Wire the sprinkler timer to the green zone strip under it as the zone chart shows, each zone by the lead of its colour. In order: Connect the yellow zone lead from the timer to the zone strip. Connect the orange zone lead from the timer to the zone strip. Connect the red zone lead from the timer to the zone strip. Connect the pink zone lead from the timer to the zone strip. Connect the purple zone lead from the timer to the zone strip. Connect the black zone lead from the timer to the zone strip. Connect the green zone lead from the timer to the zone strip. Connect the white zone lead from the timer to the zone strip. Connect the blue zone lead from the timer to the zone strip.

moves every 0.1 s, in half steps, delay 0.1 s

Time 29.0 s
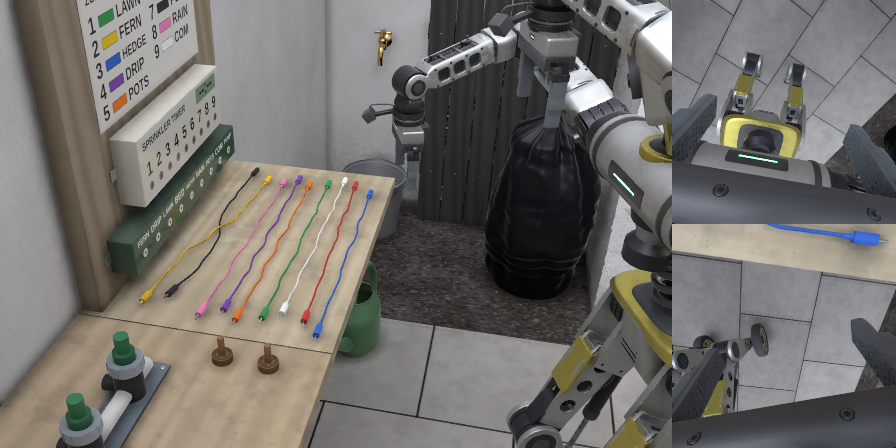C532 R535700626500600500488500599110e601628651 L574617525500600500488500599110e606584464

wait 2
R498500501501500502500
R495498503500498504500
R490498503499496507500
R489498504501496511500
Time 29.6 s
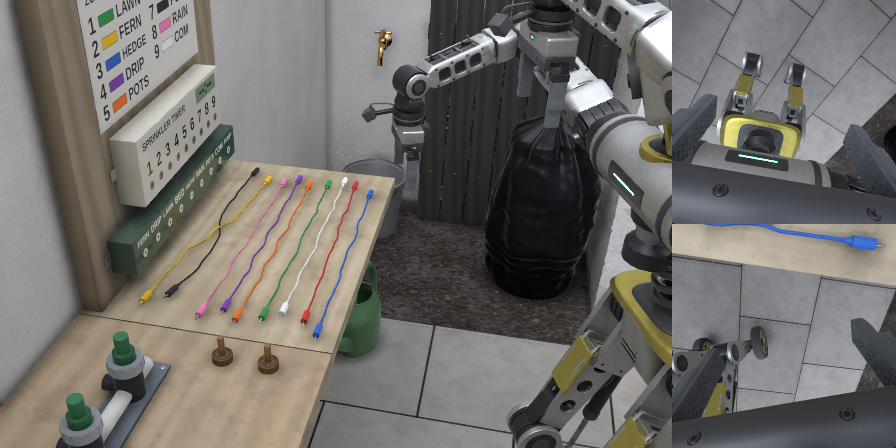C532 R534699626498600500487500599110e601629652 L574617525500600500488500599110e606584464

R485498506500494513500e512504505
R481496506501492518500e515504506
R477492504502492520500e515508507
R472490504501490522500e515510507
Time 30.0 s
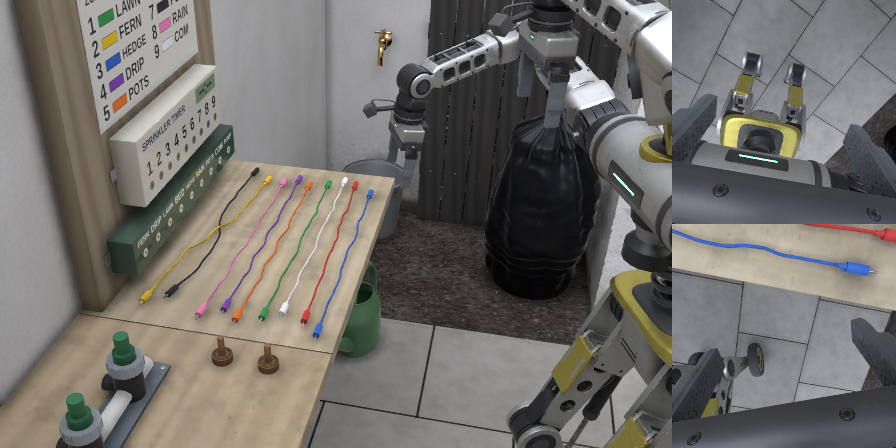C532 R531699627486599500482497598110e603630653 L574617525500600500488500599110e606584464

R469490501503488526500e519516510
R467486498502486529500e519520510
R462482493501484531500e519522510
R459476488502482533500e516524509
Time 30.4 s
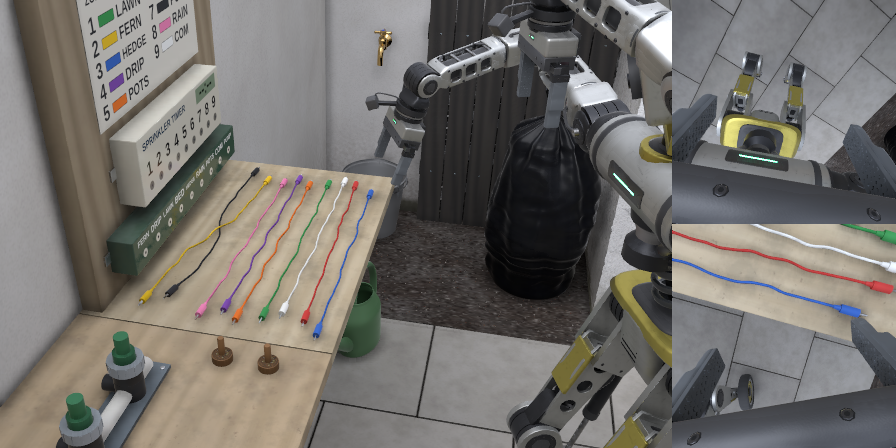C532 R524696627467594499474491596110e607633655 L574617525500600500488500599110e606584464

R458472482503478535500e517530511
R456466474503476539500e514530508
R455458463503474544500e510530506
R454450454504472545500e508536507
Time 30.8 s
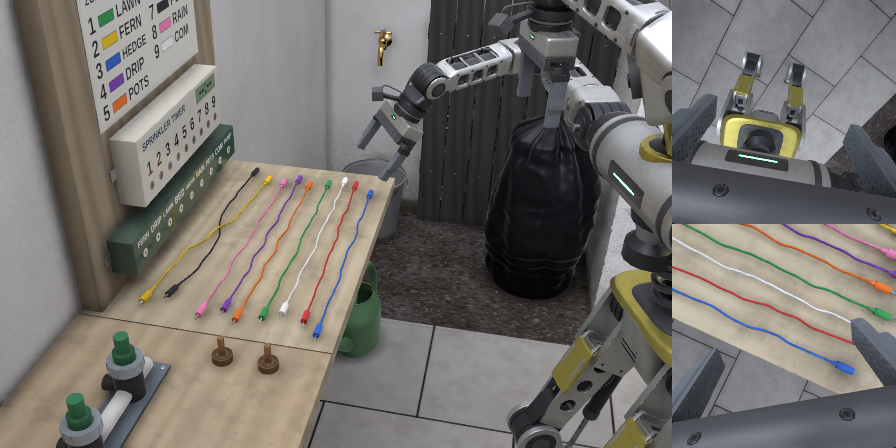C532 R514689622442581494462480590110e611639657 L574617525500600500488500599110e606584464

R456440444505470547500e503536505
R458430436507466551500e497538504
R458420432512462560500e492538502
R460412431520460566500e489540501
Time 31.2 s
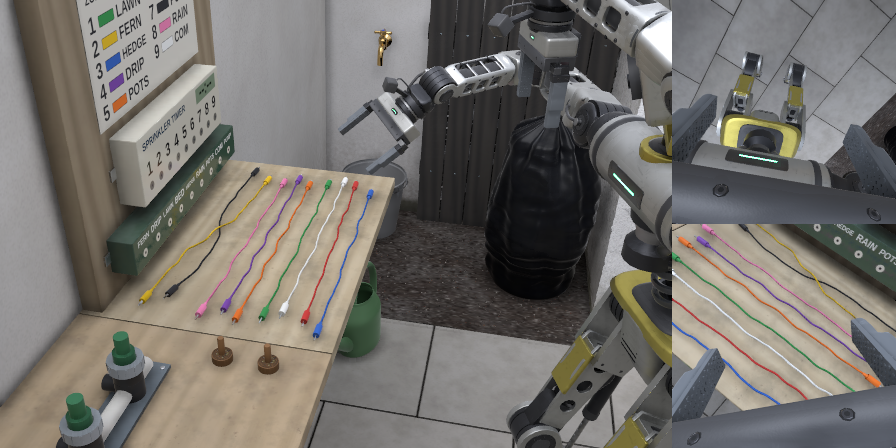C532 R505675609419555480452459578110e611647658 L574617525500600500488500599110e606585464

R467410431529460571500e483538498
R476414431535462572500e479530495
R488422424539462572500e474522494
R504430416542460573500e472526490
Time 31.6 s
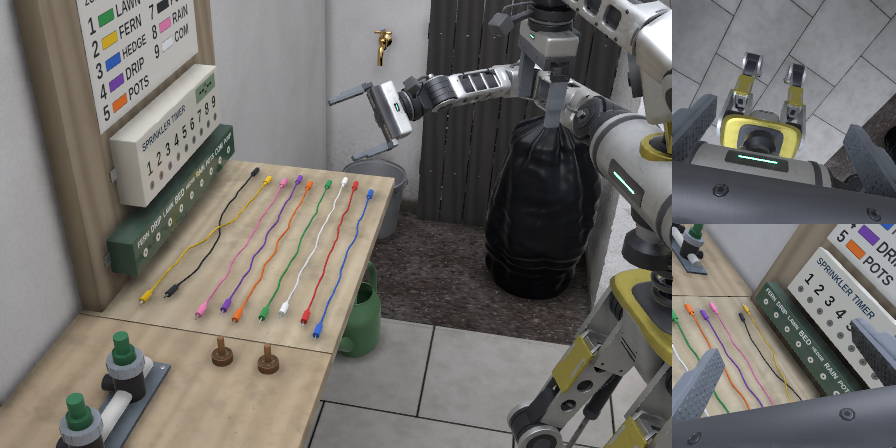C532 R499656594409516461465421550110e608655657 L574617525500600500488500599110e606584464

R522438406544458572500e472524490
R538452399548458572500e468516488
R552464392552456574500
R566484387554454573500
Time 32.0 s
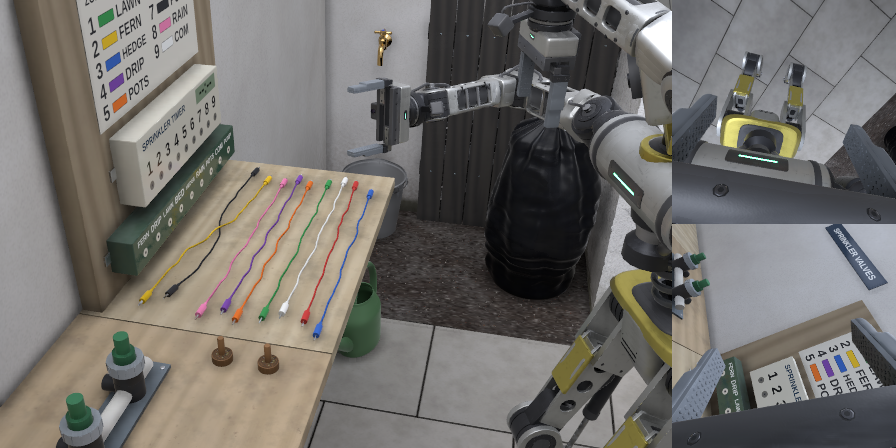C532 R504644573426488434506401511110e601660655 L574617525500600500488500599110e606584464

R576504388555452572500
R584524395557452571500
R585546406557452571500
R584566420559450570500
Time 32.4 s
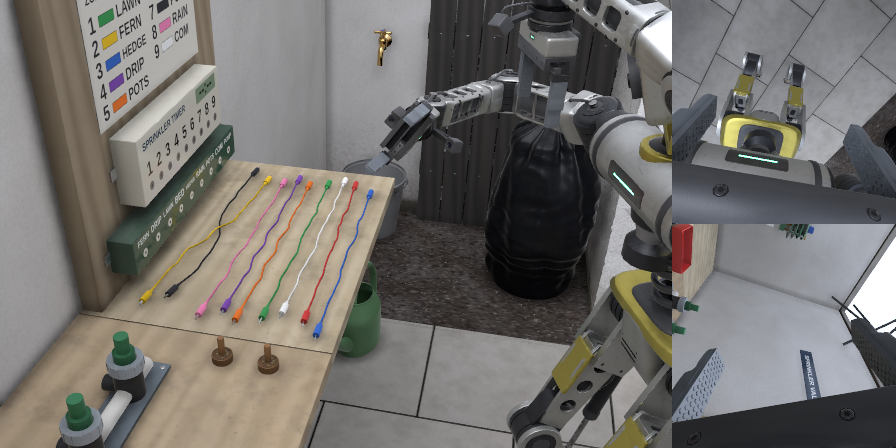C532 R521646549462491408559421483110e593661651 L574617525500600500488500599110e606584464

R577582437562450568500
R567594456563450566500e462482480
R556602476564450563500e464480481
R539606497565452560500e466480480
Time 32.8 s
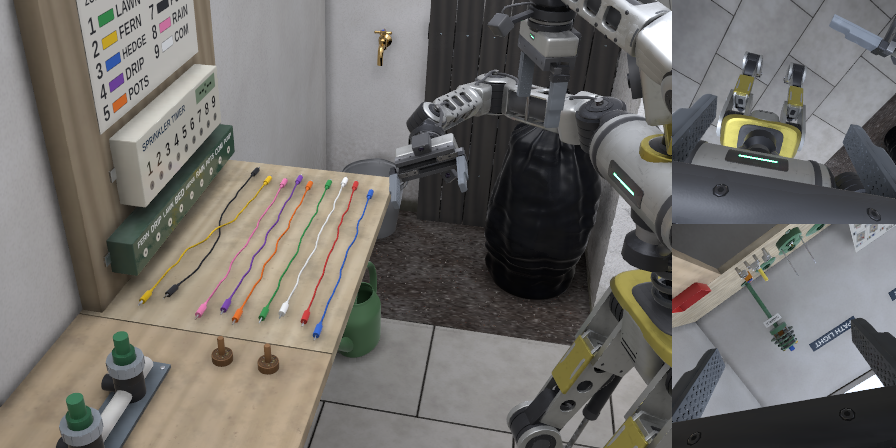C532 R537665536496526403595470488110e584660647 L574617525500600500488500599110e606584464

R525606516566456558500e468474479
R507598533566458555500e471472480
R490588549566460550500e470470478 Le500502500
R476574561566464546500e472468479
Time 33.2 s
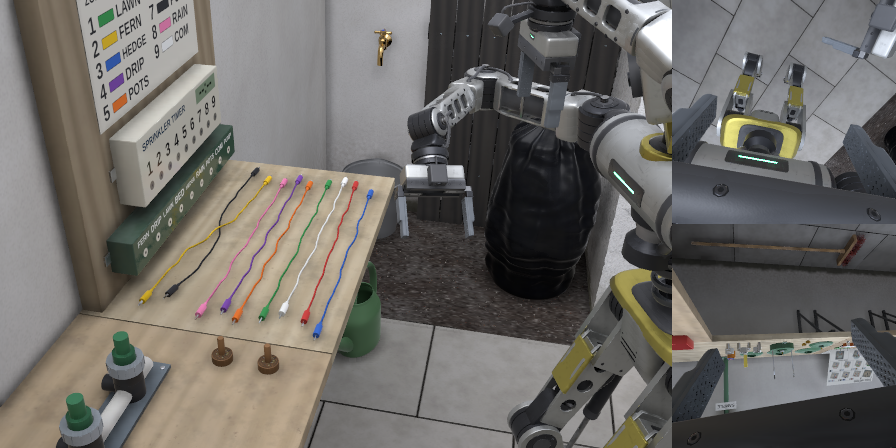C532 R541687541504570428598512517110e577655642 L574617525500600500488500599110e606584464

R465558569565468544500e477468478
R456540574564470542500e480464479
R451526577562474539500e483466482
R448510576558480535500e485470481
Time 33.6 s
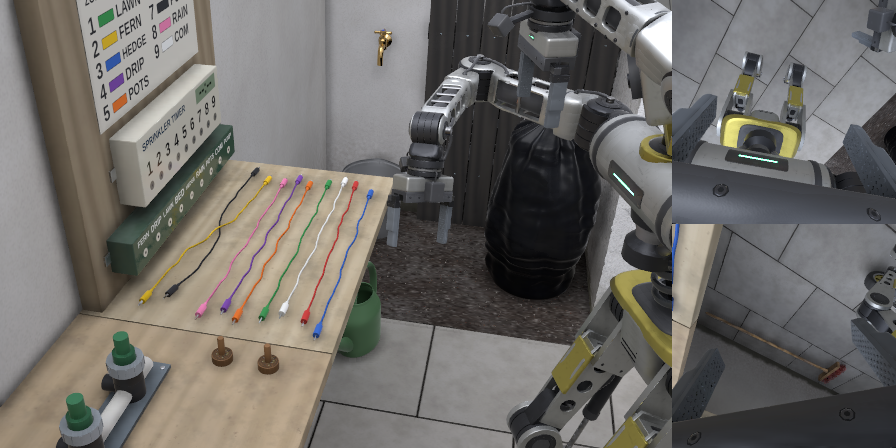C532 R533699556489595469583526550110e572648638 L574617525500600500488500599110e606584464

R447496574556482531500e486474483
R449484569552486529500e489472483
R455476563548488526500e491472484
R459470559545490523500e494472485
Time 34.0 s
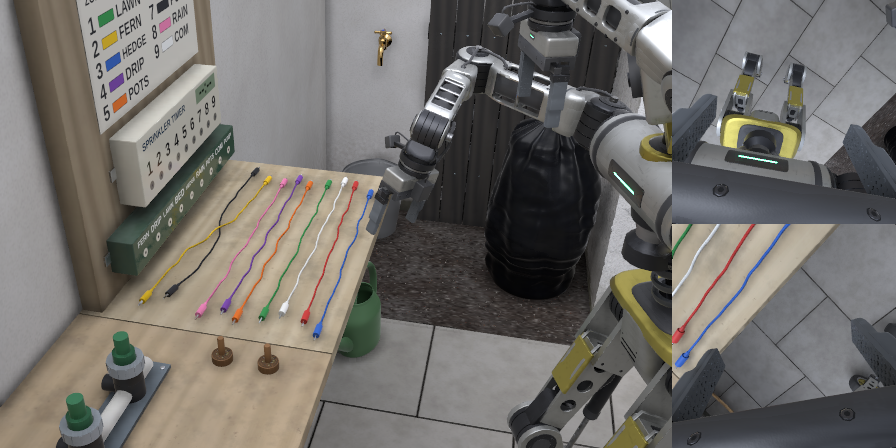C532 R522697572469595506570518569110e570641635 L574617525500600500488500599110e606584464

R463466550541494521500e493478488
R470466541536496519500e493482488
R476468536531496515500e496480489
R481470528526498513500
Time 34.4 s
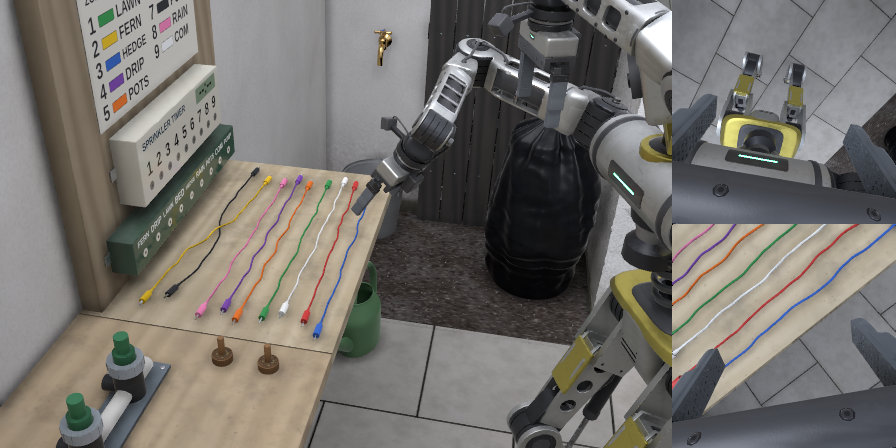C532 R515690583454583531564507577110e568636632 L574617525500600500488500599110e606584464

R485474522520498512500
R491480516514498508500
R494488510509500504500
R497496504
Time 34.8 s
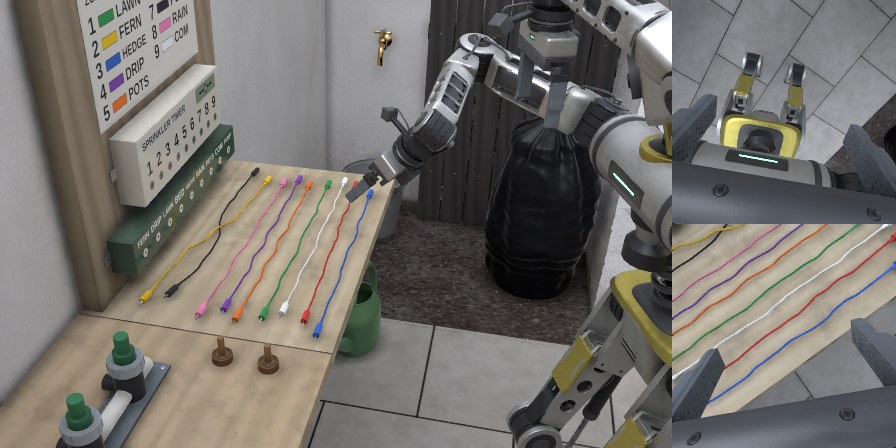C532 R512685588448575541563501578110e568634631 L574617525500600500488500599110e606584464

hold
R500500500
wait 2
B500500497
B501500488
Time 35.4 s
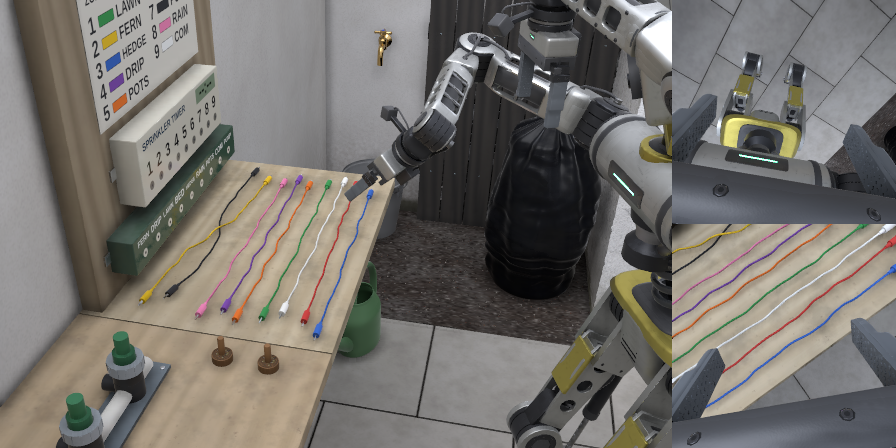C532 R512685588448574542563500578110e568633630 L574617525500600500488500599110e606584464

B503500475
R501500502 B504500463
B505500453
R501500502 L501500502 B505500444
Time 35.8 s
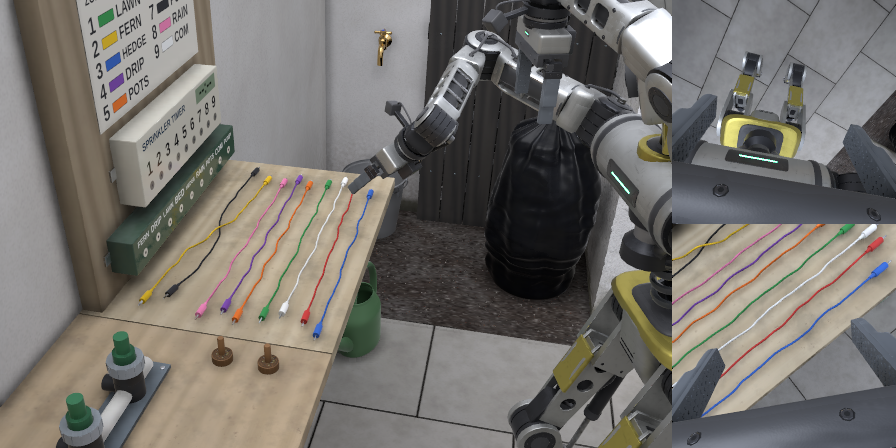C532 R515685597451574546568500573110e574633635 L572617530500600500495500600110e601584467

R501500502 B506499436
B507499430
L499500503 B508500426
B507500424
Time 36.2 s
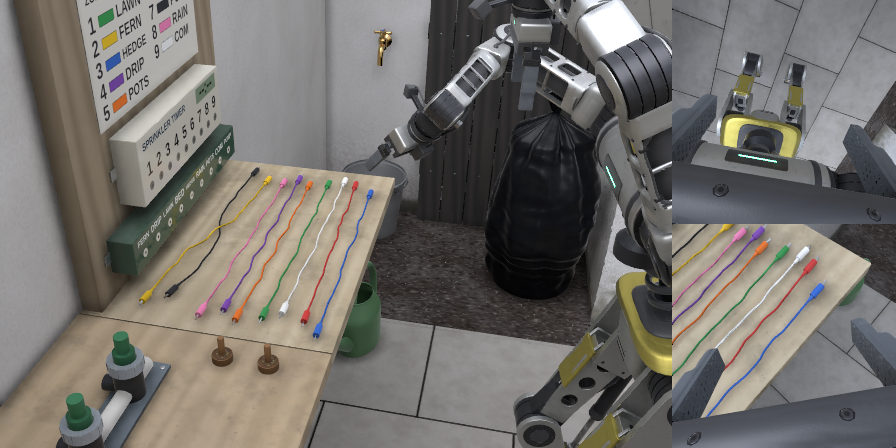C532 R527685620461574554581500559110e593633647 L571617543500600500514500599110e587584476

R500500500 B507499424
B507499426
B507500431
B506500437
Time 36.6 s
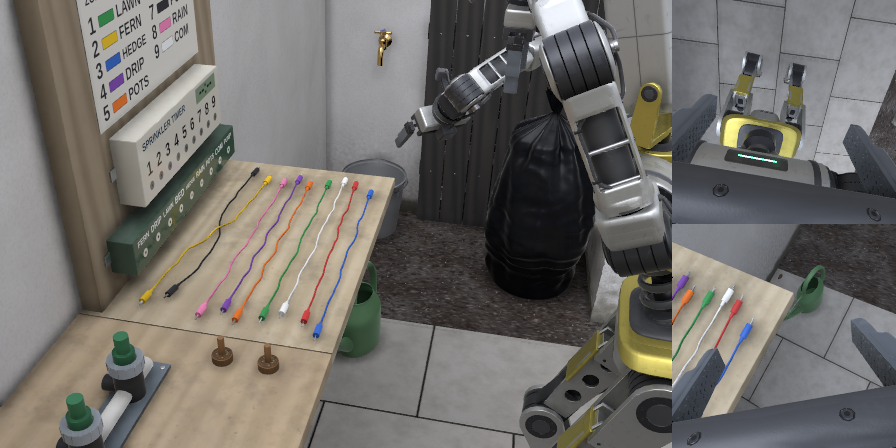C532 R548685645474574562592500539110e618633655 L573617560500600500536500593110e572584491

B506500445
B505500454
B503500465
R499500498 B502500477
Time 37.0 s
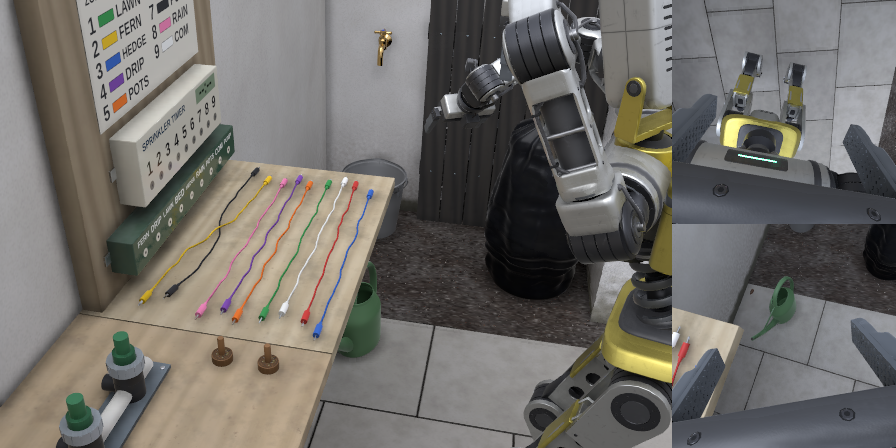C532 R566685659485574565597500523110e637633658 L576617572500600500552500586110e564584504

R498498496 L501500497 B501500489
R496500497 L498500496 B505500497
R497500499 B514500501
B527500501
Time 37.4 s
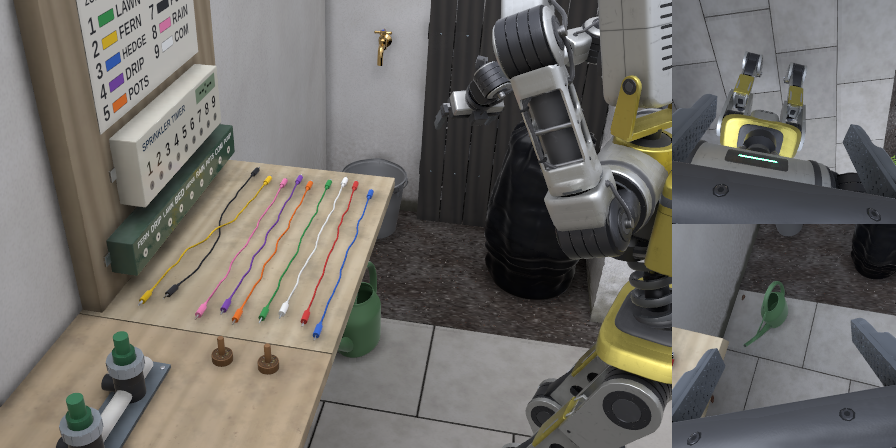C532 R571684662488574566598500518110e641633658 L577617574500600500555500583110e561584507

L496502505 B539500500
B549500500
B556500500
B561500500
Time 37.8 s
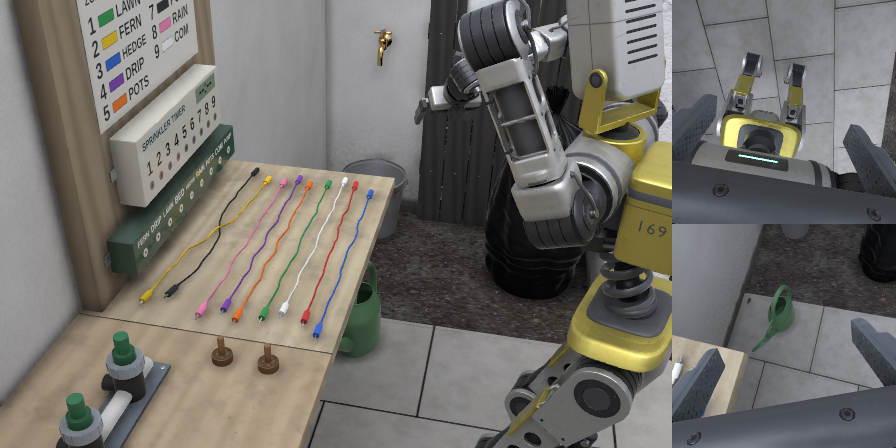C532 R557685671488574566598500518110e628633667 L564617583500600500555500583110e548584516

B563500500
B562500500
B559500500
B553500501
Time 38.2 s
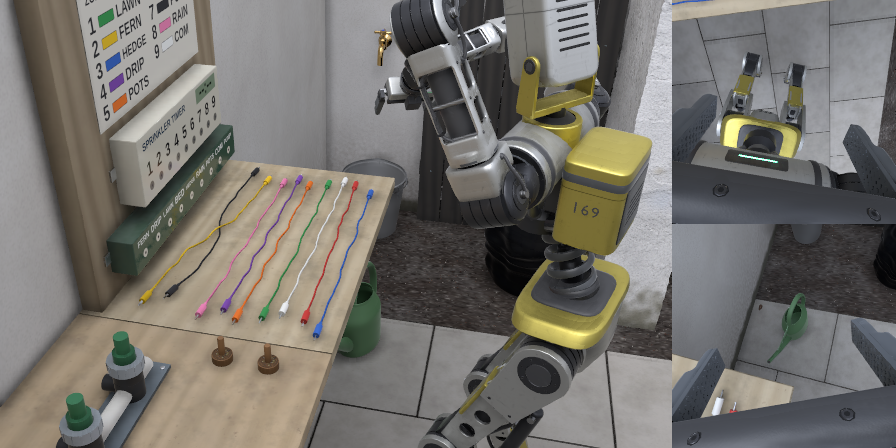C532 R534685686488574566598500518110e605633682 L541617598500600500555500583110e526584531

B545500501
B534500500
B522500500
B510500500
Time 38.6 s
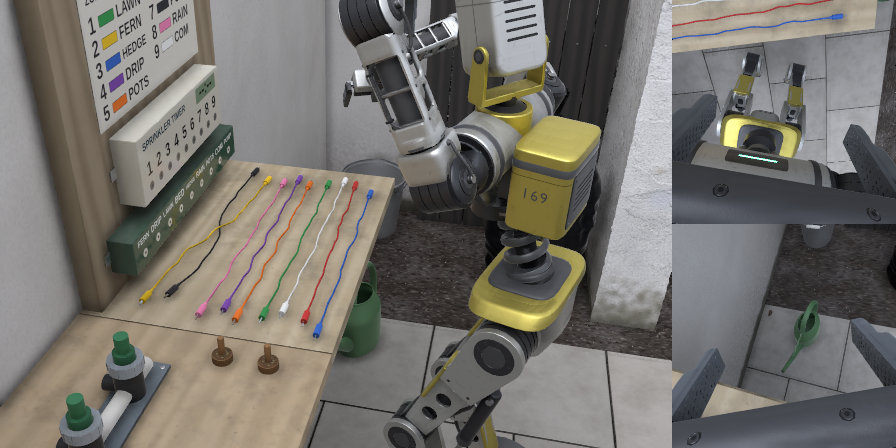C532 R517685697488575566598500518110e588633693 L523618610500600500555500583110e509584542

B504500507
B504500522
R497500499 B508500540
B513500554
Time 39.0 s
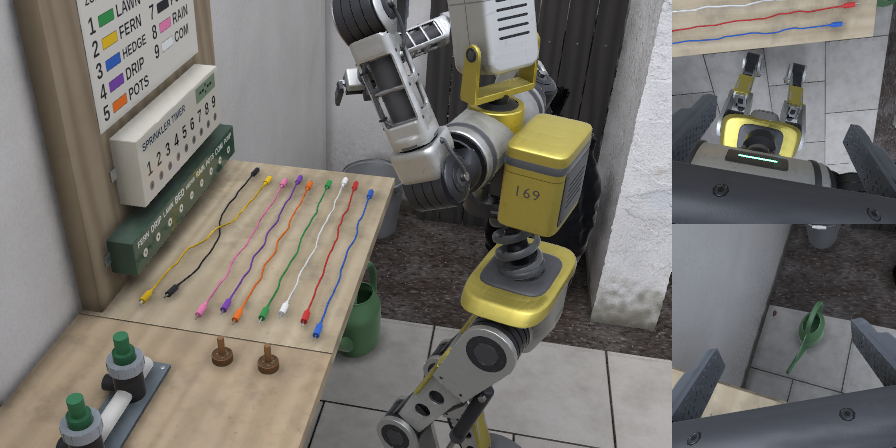C532 R511684697486574565598500521110e581633695 L520617609500600500553500585110e507584542

L495500498 B515501561
R499500498 B515501562
B513501557
B511500546
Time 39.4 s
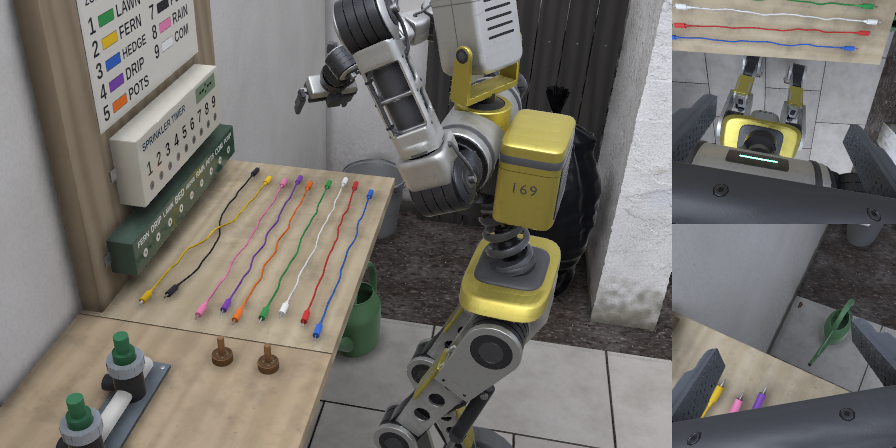C532 R484685686475574562593500538110e554633696 L508617601500600500537500593110e507584532

R501500502 L503500501 B507500530
R502500504 B503500512
R504500503 L504500503
hold
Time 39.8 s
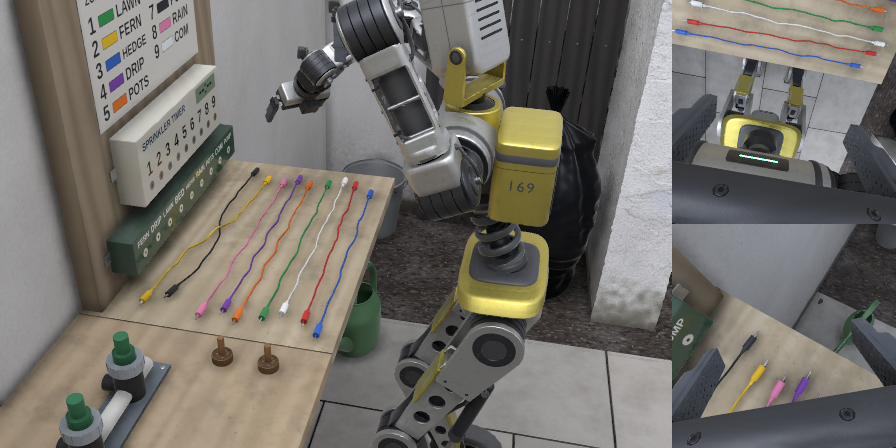C532 R470685678469574559588500547110e539633695 L502617596500600500527500596110e509584527

hold
hold
hold
hold
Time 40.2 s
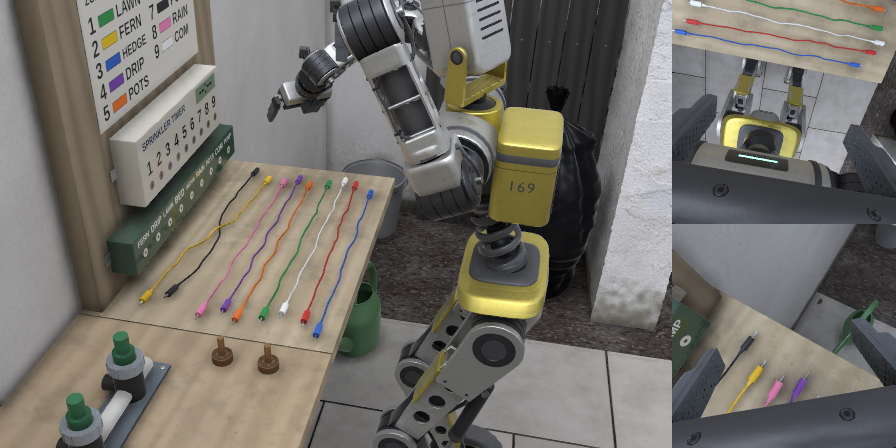C532 R471685678469574559588500547110e539633695 L503617596500600500528500596110e509584528

R494510489500514500482
R489520481503530501464
R485526476503536501500
R485528476503536501485
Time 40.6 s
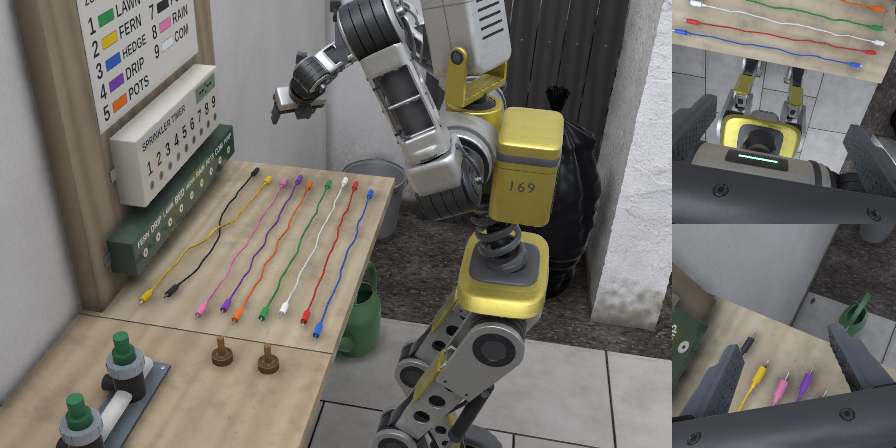C532 R469688676478574564594500534074e533634692 L503617596500600500528500596110e509584528

R484530479503534501500e443506454
R483532482503534501485e448498451
R481536483502534499500e452500449
R480540484502534499488e452508446
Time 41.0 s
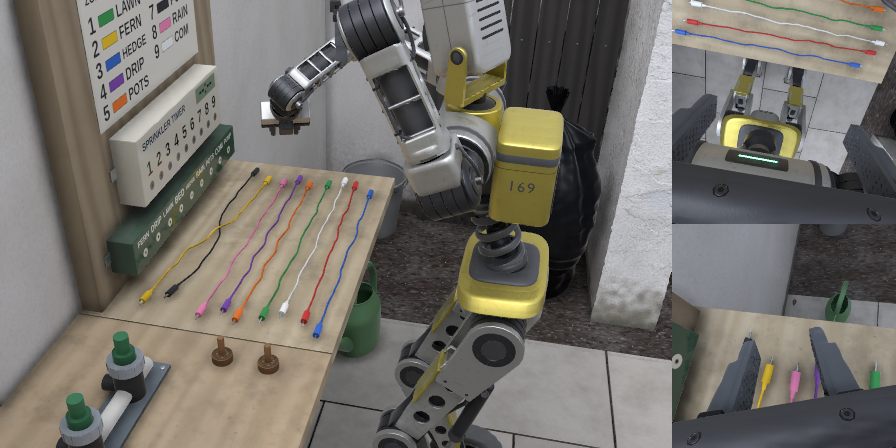C532 R465694671495572569600500507044e521635682 L503617596500600500528500596110e509584528

R476546486503534501500e452526446
R475554488503534501494e455540447
R471564493501532502500
R469568497501528502500
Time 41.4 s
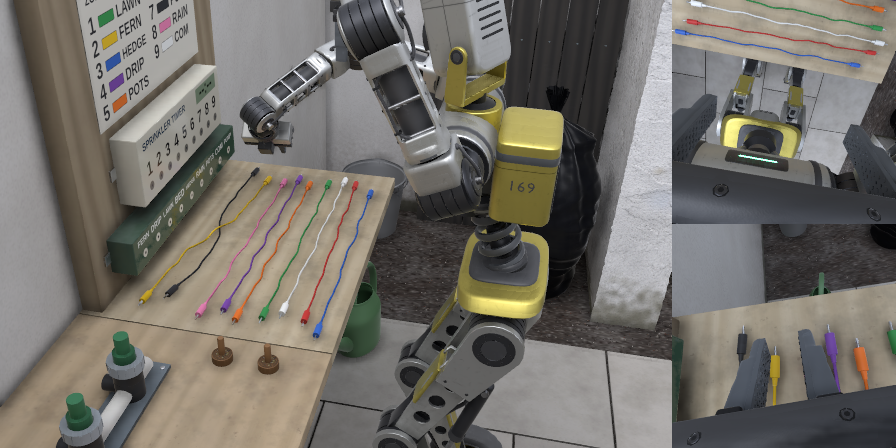C532 R460705668514571569598500481026e510640670 L503617596500600500528500596110e509584528

R473562501500518500500
R480550504500508500500
R489528504
hold
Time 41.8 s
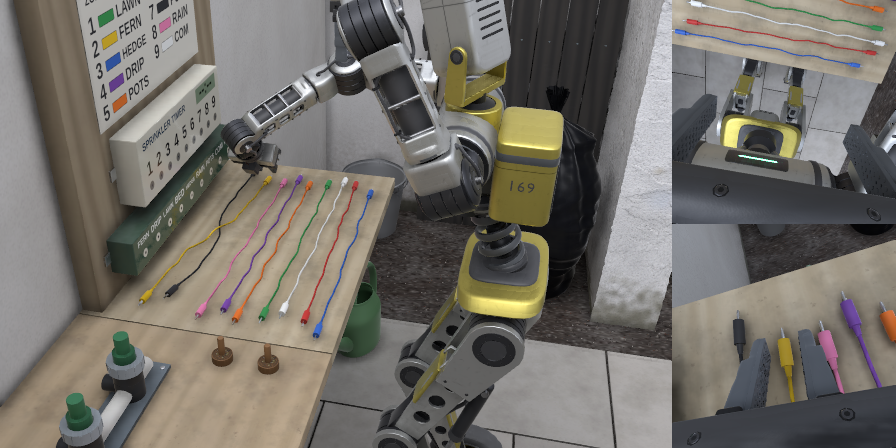C532 R455718669522571567595500469026e504652660 L503617596500600500528500596110e509584528

hold
R500498500500500500500
hold
hold
R496520502500502500496
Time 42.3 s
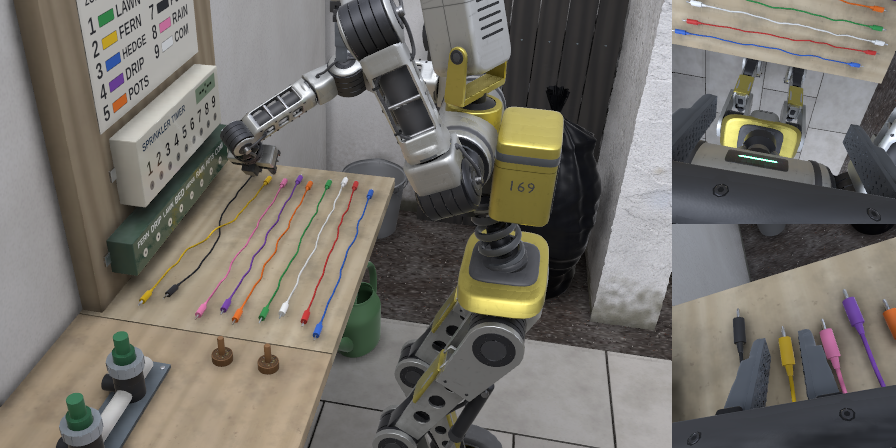C532 R455718669522571567595500469026e504652659 L503617596500600500528500596110e509584528

R496538505500504500500
R499538503
R500526500
hold
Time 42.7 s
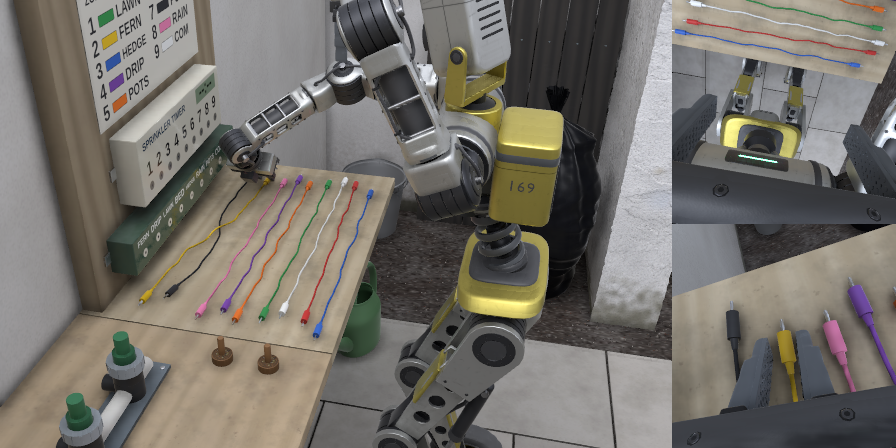C532 R454724669523571567594500467022e503657657 L503617596500600500528500596110e509584528

R500504500
R500500500500500500478
hold
R500500500
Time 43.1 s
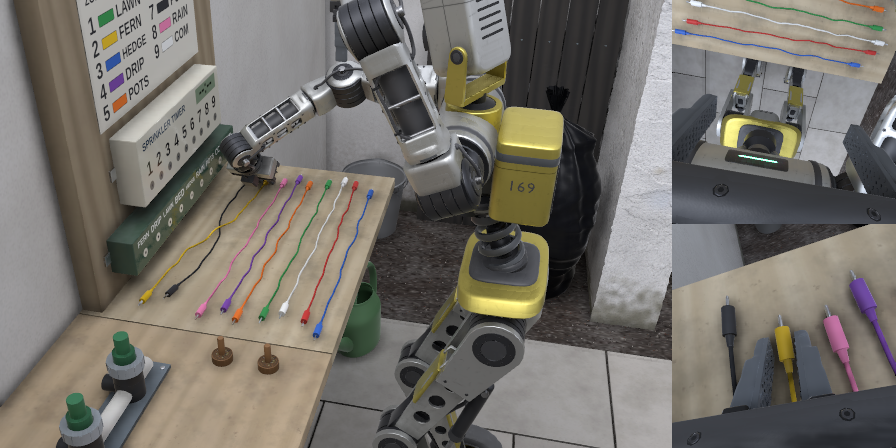C532 R454725669523571567595500467012e503658656 L503617596500600500528500596110e509584528

hold
hold
hold
R500490500 L477524495501492506493
R503478501 L452550487503484510484
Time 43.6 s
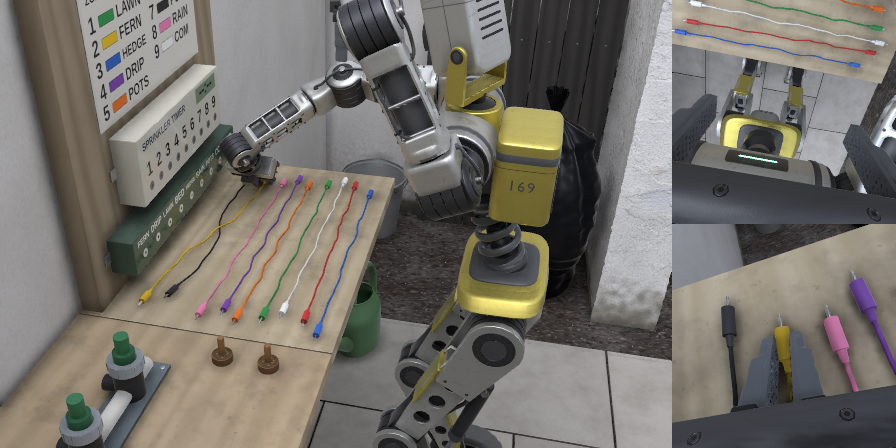C532 R454725669523571567595500467012e503658656 L503618596499600500527500596110e509584528

R504470500 L435566481502478512500
R505468502 L429574479502476517491e487508468
R506466503500498500500 L426578481503474519500e490508474
R506466503 L425578479501474518491e488508482
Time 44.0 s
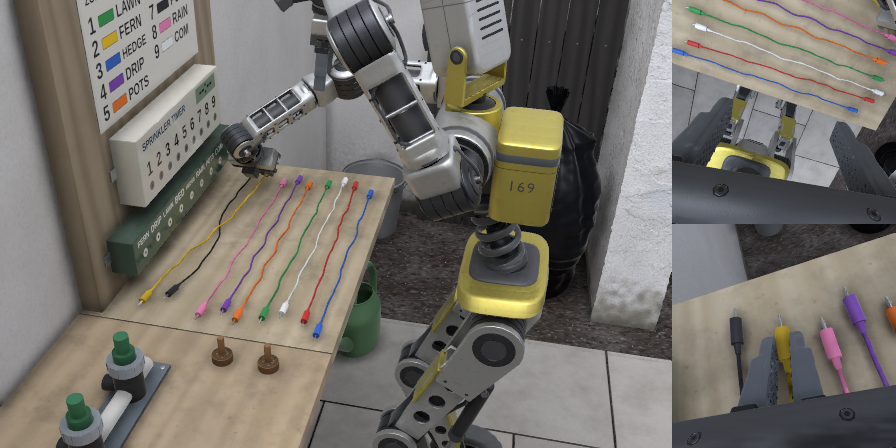C532 R455719669523571567595500468012e504654659 L488633592488599501511500599085e505586521

R506468503 L425580479501474518500e486510492
R509470504500498500500 L426578481499474519491e486510499
R512470505 L426578481499474519500e473516505
R510470506500496500500 L426578481497474520491e465522510
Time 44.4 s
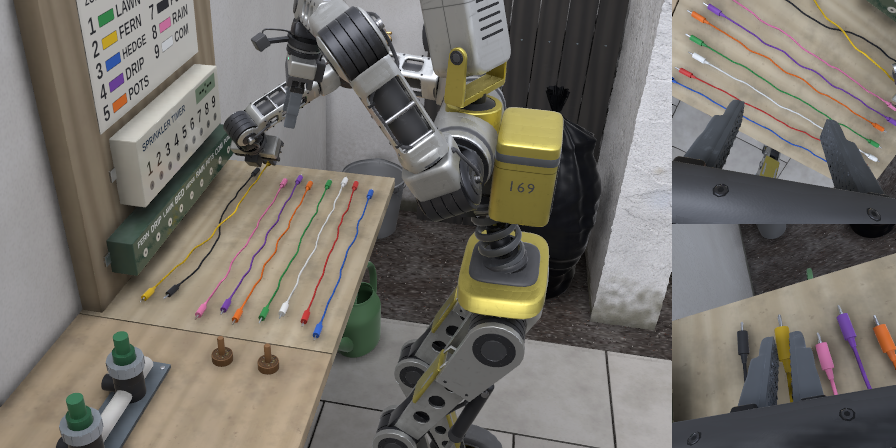C532 R457712670521571567595500469012e506649663 L472651588475597497490500600067e502589519

R510470506 L426580481496472518500
R513472507500496500500 L429580482496472518492
R516472509500494500500 L430580484494472519500e469526535
R518474508500494500500 L430580484494472519492e452546533
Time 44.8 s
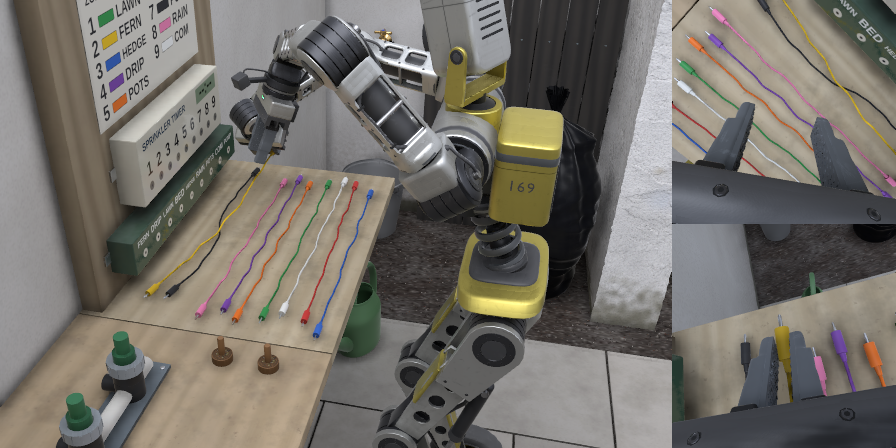C532 R460705671519571568596501473012e508643667 L455668584463592488470500595050e495593524

R521474509500492500500 L428580485493472520500e441562530
R525476509499492498500 L430580484492472518493e441570534
R530478509499490498500 L432580487491472516500e444580535
R534478509500488500500e529470528 L432580489489472517494e446592539
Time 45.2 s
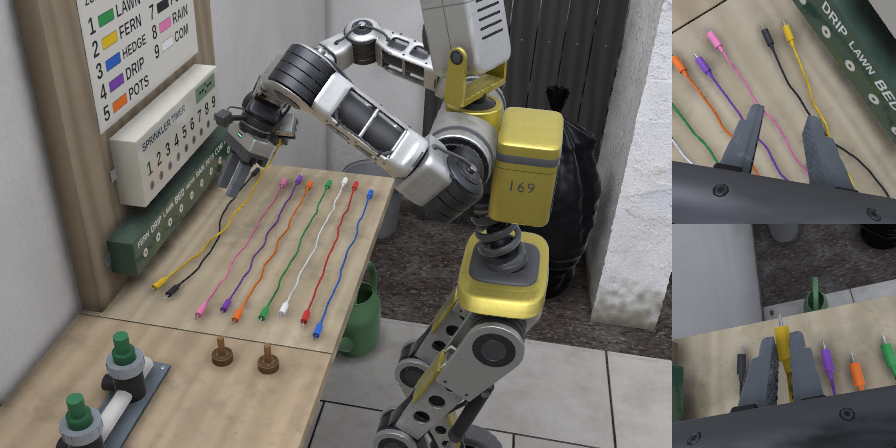C532 R465700673515571569598500479012e513639673 L440686580456586474450500587035e483606531

R543480508502486499500e536468533 L435582490487470518500e455598543
R554482507502484499500e542474539 L438582491487470518497e463604545
R564488504500482500500e548480542 L444576494488474516500e475600546
R572492497500482500500 L454568495489476513500e487594543
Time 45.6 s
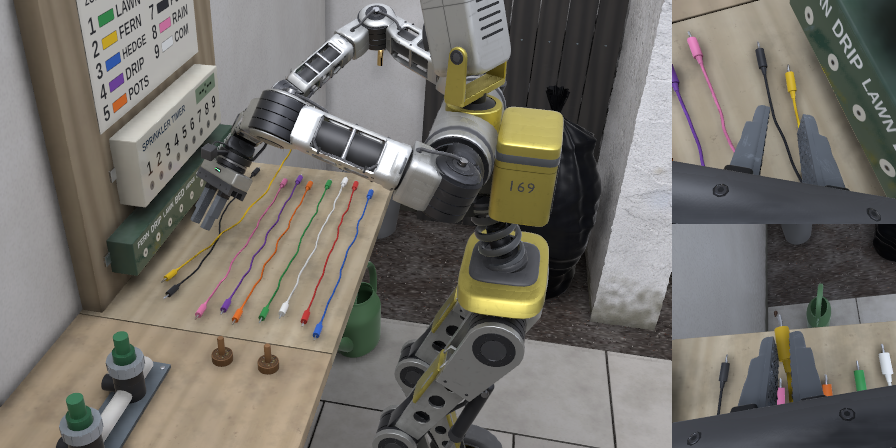C532 R475696675506571571600501491012e520632681 L426704578453577456432500573026e473627540

R574496489499486498500 L468556499491482509500e497574540
R571500484499490498500 L476542502494488506500e503554530
R562502480500494500500e518486508 L483528502e503538521
R549504480e507478496 L492522502498498501500e501526511
